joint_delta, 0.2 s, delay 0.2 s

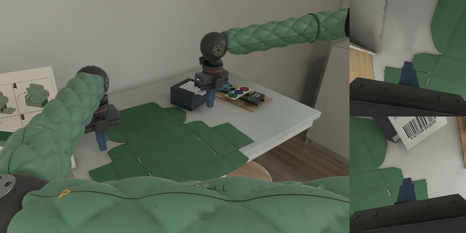R joints 81 40 -91 98 82 -84 73, 804 -161 78, 0 0 -100, -25 -97 0, 0. L joints 77 37 -86 81 80 -85 29, 906 223 45, -1 1 -100, -26 -97 0, 0. Torso joints 668. Base. Camera 270 556 567, 60 -61 -52, -71 -70 0

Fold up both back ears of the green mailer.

R469493484483473534497501 L487497495493490517498501 B500500500
